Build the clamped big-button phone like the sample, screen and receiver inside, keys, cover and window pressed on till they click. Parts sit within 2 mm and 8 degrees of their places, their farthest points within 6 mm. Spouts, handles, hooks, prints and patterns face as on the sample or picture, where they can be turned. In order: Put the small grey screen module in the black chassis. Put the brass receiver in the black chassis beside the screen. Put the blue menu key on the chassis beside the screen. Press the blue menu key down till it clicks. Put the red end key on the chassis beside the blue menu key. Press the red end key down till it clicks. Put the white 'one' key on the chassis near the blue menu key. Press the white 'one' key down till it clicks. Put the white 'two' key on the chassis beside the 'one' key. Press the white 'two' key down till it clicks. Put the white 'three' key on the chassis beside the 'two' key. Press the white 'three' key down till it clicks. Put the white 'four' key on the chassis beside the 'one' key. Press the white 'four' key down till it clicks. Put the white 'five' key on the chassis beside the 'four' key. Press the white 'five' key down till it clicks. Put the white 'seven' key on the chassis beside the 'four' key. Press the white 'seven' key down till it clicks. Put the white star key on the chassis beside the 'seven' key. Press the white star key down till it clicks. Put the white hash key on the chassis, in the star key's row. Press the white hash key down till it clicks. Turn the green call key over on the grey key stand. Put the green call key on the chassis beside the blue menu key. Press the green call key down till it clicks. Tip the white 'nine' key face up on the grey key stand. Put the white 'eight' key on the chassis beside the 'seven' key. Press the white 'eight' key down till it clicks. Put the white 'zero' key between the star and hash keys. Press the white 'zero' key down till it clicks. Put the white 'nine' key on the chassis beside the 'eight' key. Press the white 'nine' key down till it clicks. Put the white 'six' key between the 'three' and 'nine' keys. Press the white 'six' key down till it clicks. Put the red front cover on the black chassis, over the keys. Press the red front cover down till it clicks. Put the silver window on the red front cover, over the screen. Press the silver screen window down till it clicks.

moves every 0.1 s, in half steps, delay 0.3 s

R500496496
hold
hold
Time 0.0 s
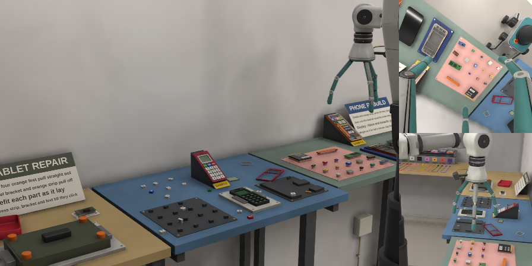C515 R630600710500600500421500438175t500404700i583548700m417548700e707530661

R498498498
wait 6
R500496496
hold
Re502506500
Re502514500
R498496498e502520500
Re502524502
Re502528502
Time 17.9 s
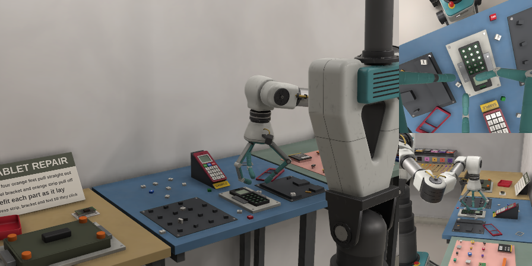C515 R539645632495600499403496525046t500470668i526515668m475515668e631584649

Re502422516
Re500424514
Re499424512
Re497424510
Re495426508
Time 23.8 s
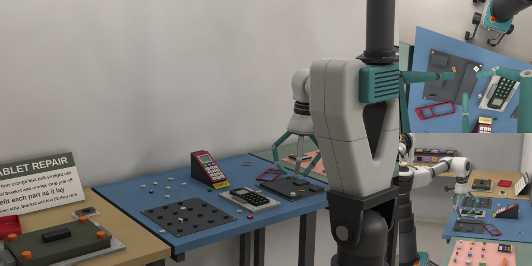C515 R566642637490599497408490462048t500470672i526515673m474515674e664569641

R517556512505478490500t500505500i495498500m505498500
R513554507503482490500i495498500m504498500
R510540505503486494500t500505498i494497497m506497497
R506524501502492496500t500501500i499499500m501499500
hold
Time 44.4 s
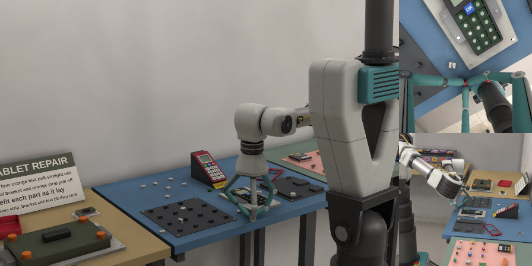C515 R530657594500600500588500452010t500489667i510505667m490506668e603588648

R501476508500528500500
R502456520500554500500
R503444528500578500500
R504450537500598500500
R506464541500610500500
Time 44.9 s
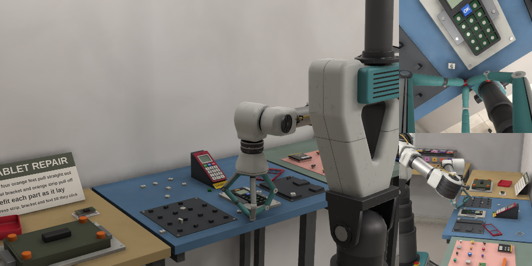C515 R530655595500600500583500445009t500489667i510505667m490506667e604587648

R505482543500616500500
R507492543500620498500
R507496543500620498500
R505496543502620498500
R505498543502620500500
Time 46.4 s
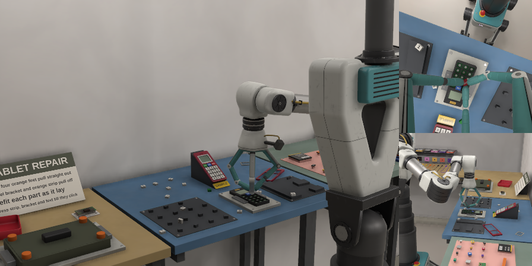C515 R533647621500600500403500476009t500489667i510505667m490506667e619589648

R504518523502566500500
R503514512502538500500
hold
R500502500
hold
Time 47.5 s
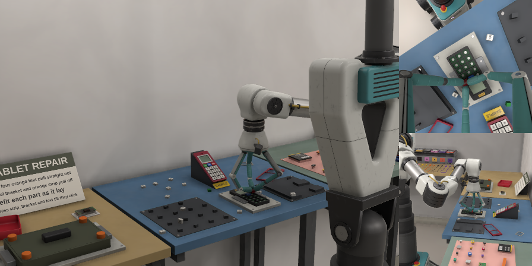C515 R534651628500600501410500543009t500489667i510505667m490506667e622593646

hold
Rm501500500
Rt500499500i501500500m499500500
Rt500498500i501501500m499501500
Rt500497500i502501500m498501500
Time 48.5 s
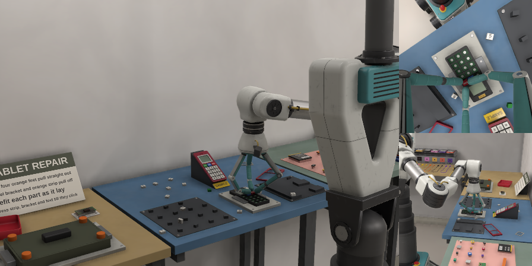C515 R534652628500600500410500544014t500486667i512506667m488507668e622594646

hold
R500492498
R500488498t500503500i498499500m502498500
Rt500505500i496498500m504497500
Rt500505500m504497500
R500496498t500505500i496498500m505498500
R500500498t500505500i496498500m505498500
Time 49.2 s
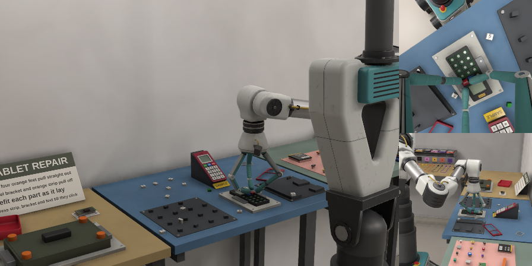C515 R534651628500600500410500544014t500487668i512507667m488507668e622593646

R500510498t500505500i496498500m505498500
R500522498t500505500i496497500m504497500
R500532498t500504500i496497500m504497500
R500536498i496497500
R500536498t500507496i491495494m509494494
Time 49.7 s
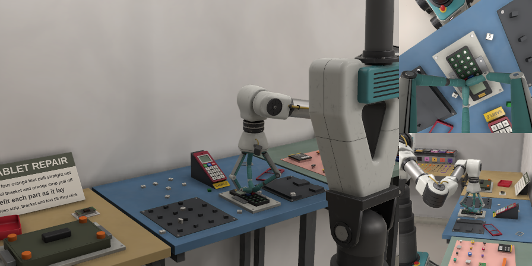C515 R534652629500600500410500544001t500494668i507504667m495504668e622593646

Rt500514490i482490487m518489487
Rt500519486i476486482m524486481
Ri477487485m523486484
Rt500518489
hold
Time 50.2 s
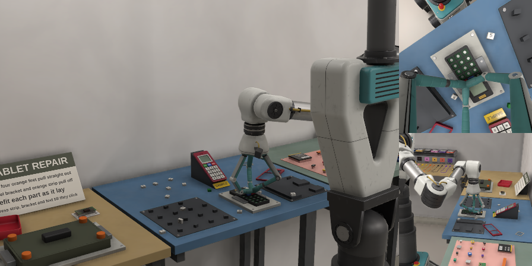C515 R534654629499600501410498544000t500497663i505503664m496503664e623594645

R502524496t500497505i500500504m500500504
R502504496t500499505i498499504m502498504
R504484496t500492505i505503504m495503504
R519474496t500484505i509505503m490505503
R537470496500496498500t500482503i509505501m490505501
R571472496500492500500
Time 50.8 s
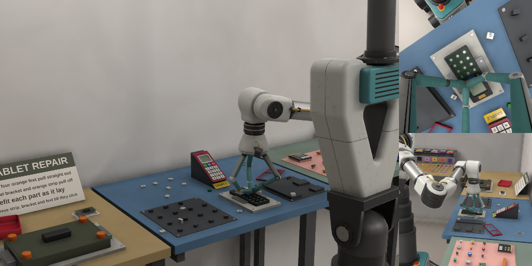C515 R534653629499600501410499544000t500496665i505503665m495503666e623594645

R601482495500490500500t500500499
R623492495500488500500t500504499
R629498496500488500500
R609502496500488500500t500502500
R581508495
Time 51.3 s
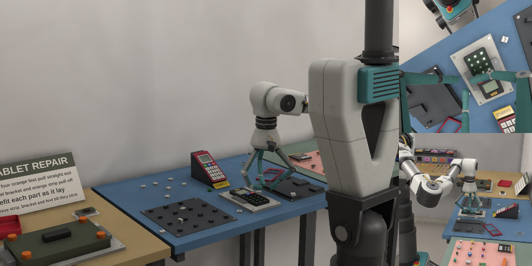C515 R545649629500600500409500540023t500480668i515509667m485509668e631591646

R547508495
R520506498500498498500
hold
R500500498
hold
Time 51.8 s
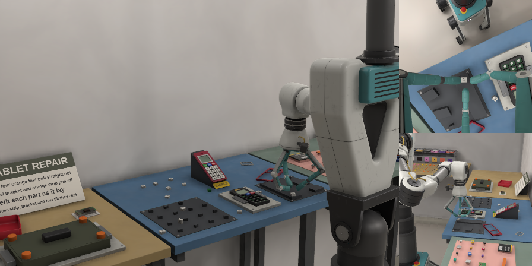C515 R563650629499600500406499535021t500483668i515509667m485509668e653584642

hold
R500504498
R500510498500498500500
R500514498
R500514498
R500512498
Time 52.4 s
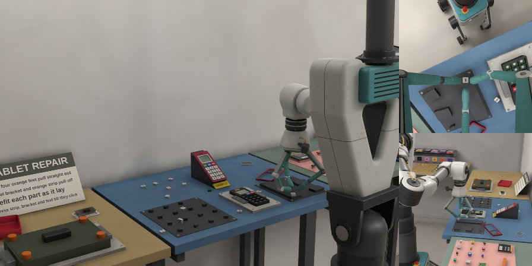C515 R563651629500600500406500534021t500483668i515509667m485509668e653584642

R498508498
R498504498
hold
R500500498
Rt500503500i498499500m503498500
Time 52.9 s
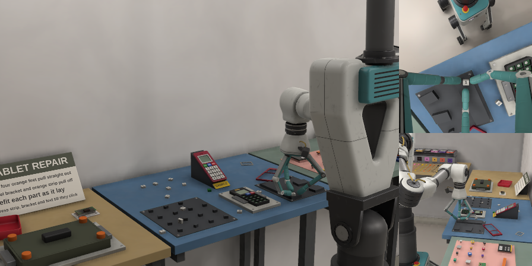C515 R563654629500600500406500534021t500483668i515509667m485509668e654585641

Rt500505500i496498500m504497500
Rt500505500m504497500
Rt500505500i496498500m505497500
Rt500505500i496497500m505498500
Rt500500499i501500500m505498500
Rt500501499i499499499m501499499
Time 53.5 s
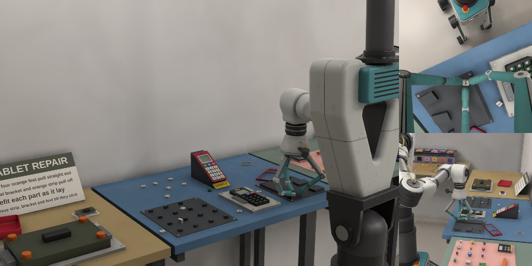C515 R563654629500600500406500534013t500488668i512507667m489506668e654585641

Rt500502498i497498498m502499498
Rm501499498
Rm501500499
Ri497498499
hold
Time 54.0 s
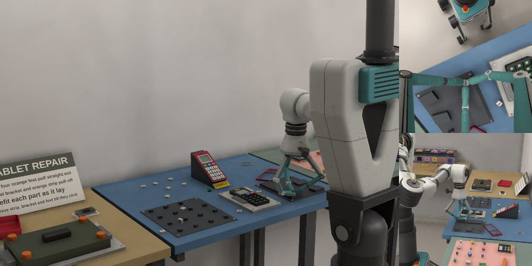C515 R564654629500600500406500534009t500489667i512507668m492504667e654585641

hold
R494488495500488500500e499488506
R490476495500472500500
R481470494500442500500
R471470491500416500500
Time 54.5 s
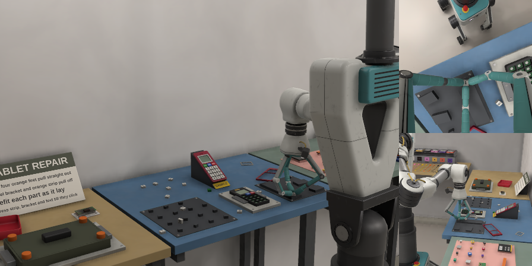C515 R564654629500600500406500534009t500490667i511507668m492505667e654585641

R465478490500396500500
R461488490500384500500
R459494489500380500500
R459496489500378500500
R459498487500376500500
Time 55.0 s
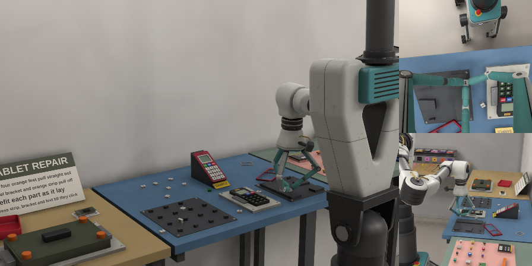C515 R560650628500600500400500495009t500490667i511507668m492505667e649583644

R459496487502376500500
R459498487500376500500e460488516
R459496487500376500500
R459498489500374500500
R459498489500374500500
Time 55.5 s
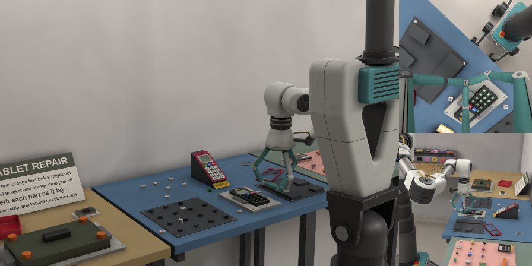C515 R552649626500600500436500423009t500490667i511507668m492505667e640584647

R459498489500376502500
R459498487500376502500
R457498489500376502500
R457498487500376500500
R459498489502376500500
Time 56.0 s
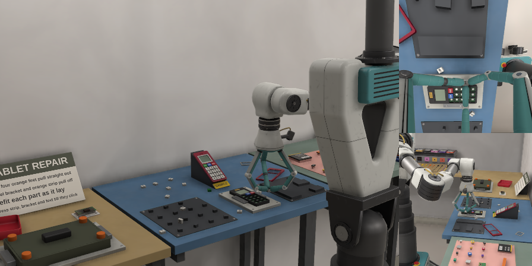C515 R543649624500600499524499403009t500490667i511507668m492505667e629581650

R459498487500376500500
R461498488500378500500i498499499m502498499
R463500490500384500500
R469504491500406502500
R477508493500430502500
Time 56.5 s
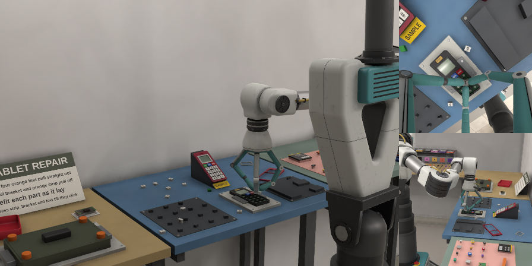C515 R536649622501600500584499446009t500490667i511507668m492505667e622580652

R487508494
R492504495500480500500
hold
hold
R500498498
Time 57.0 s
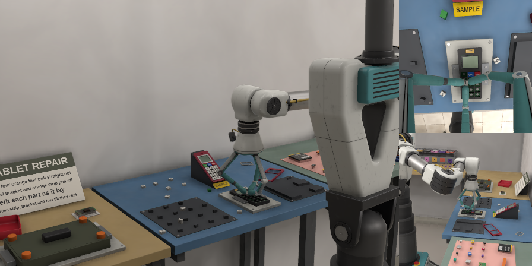C515 R530650621501600500600499504009t500490667i511507668m492505667e616578652

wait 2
R498502498
R498506498
R498508498502502500500
R498506498
hold
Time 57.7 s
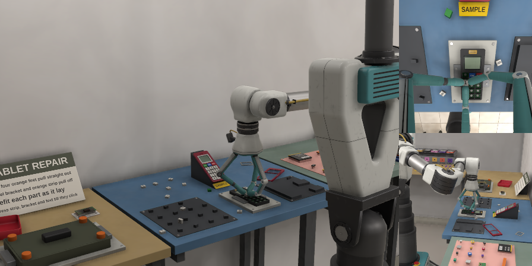C515 R530651621501600499600499507009t500490667i511507668m492505667e615579652

Ri499500499m501499499
Rt500501500m501500500
Rt500499500i501500500m500501500
Rt500498500i501500500m499501500
Rt500497500i502501500m498501500
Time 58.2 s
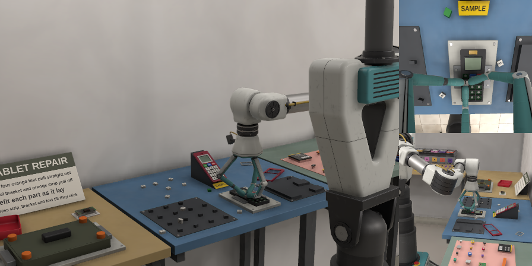C515 R529652621500600500600499507009t500490667i511507668m491505667e615579652

Rt500496500i503502500m495502500
Rt500496500i502501500m496502500
hold
hold
hold
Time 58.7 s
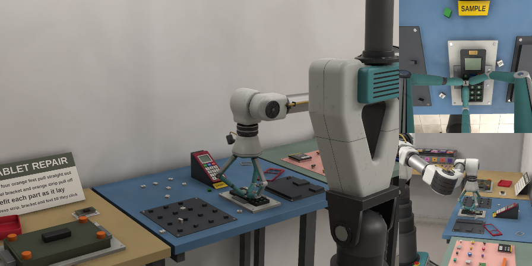C515 R529652621501600500600499507014t500487667i513508668m489506667e615579652

R500494498
R500490498t500502501i497498500m502499500
R502490496t500504501i495497500m504498500
R504492496t500505500m504498500
Rt500505500i495497500m504498500
R502500496t500505500i495497500m504497500
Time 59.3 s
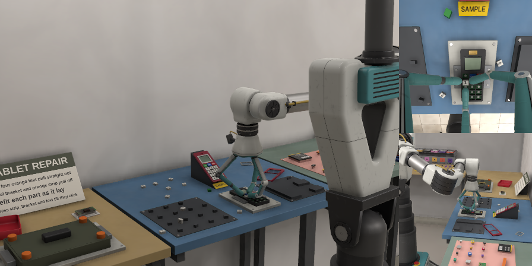C515 R529651621500600500600500507014t500486668i511507668m488507667e615579652

R500510496t500505500m504497500
R500524496t500505500i495497500m504498500
R500532498t500505500m504498500
R502536498t500505496i493495495m507496495
R502536498t500512491i484490488m516490488
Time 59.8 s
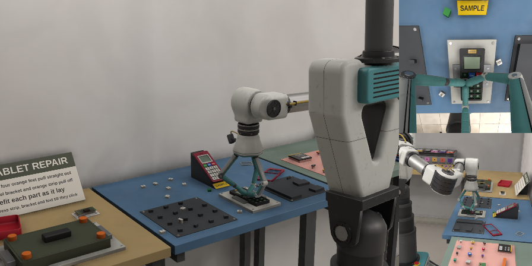C515 R530652621500600500600500507000t500493668i505503668m494503668e615579652

R504534498t500519486i476485481m524486481
hold
Ri477486486m523486486
Rt500517490
Rt500499505i499498504m502499504
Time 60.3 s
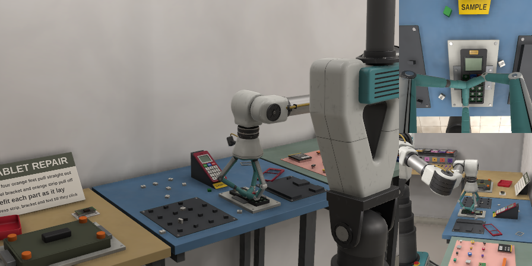C515 R529654621499600501600501507000t500497662i504503663m495503663e615580652

R504522496
R504504496
R502484498t500491504i505502503m495502503
R492476503498510498500t500484504i510505502m491505502
R473472511498522500500t500482503i510505501m491505501e481484504
R441476526500546500500t500490501e458488501
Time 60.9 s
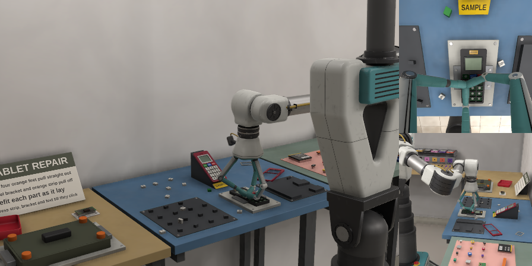C515 R529653621500600501600500507000t500497664i504504665m495503665e615580652

R411484541500568500500t500500499
R387494554500586500500t500504499
R375496559500596500500
R370496562502602500500
R368496564502604500500
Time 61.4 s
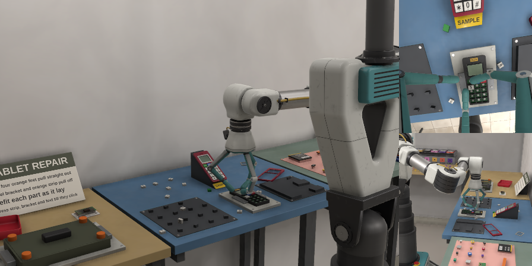C515 R522650625500600500599500487024t500479668i515509667m485508668e609578652

R366498566502606502500
R366500566502604502500
R370506562502602502500
R381512557502594500500
R404518546502576500500
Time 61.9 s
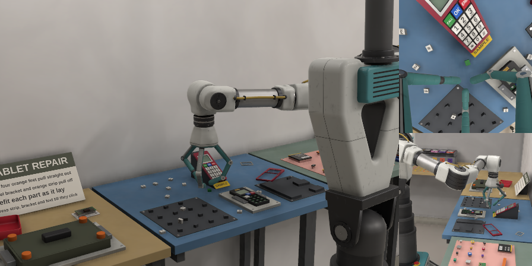C515 R494650638501600499563499422022t500483667i515509667m485508668e583580645

R432520533504556500500
R462514518504534502500
hold
R494502501502506502500
hold
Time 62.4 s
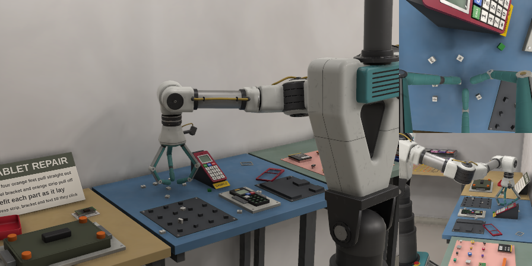C515 R475652648501600499516499401022t500483667i515509667m485508668e566579637

hold
hold
R500504498
R498508498
R498514498
R498514496
